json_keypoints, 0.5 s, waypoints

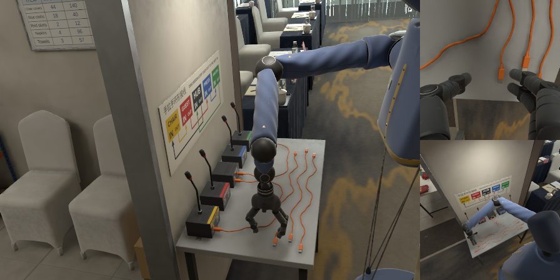R 630 283 61, -1 0 -100, -99 12 1, 72, tips 0 -48 177, 15 47 178, -15 47 178. Base. Camera 531 1491 1085, 21 -87 -45, -98 -18 -10
{"arm": {"points": [631.2, 282.4, 180.7, 676.2, 277.3, 60.4, 584.8, 287.9, 61.0], "thumb": [0.0, -47.8, 176.9], "index": [15.2, 46.6, 178.0], "middle": [-15.2, 46.7, 178.1]}, "base": [0.0, 0.0, 0.000]}

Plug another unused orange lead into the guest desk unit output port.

{"arm": {"points": [631.1, 276.6, 149.2, 675.9, 271.3, 28.9, 584.8, 281.9, 29.5], "thumb": [0.0, -47.8, 177.0], "index": [15.2, 46.2, 177.6], "middle": [-15.2, 46.6, 178.2]}}
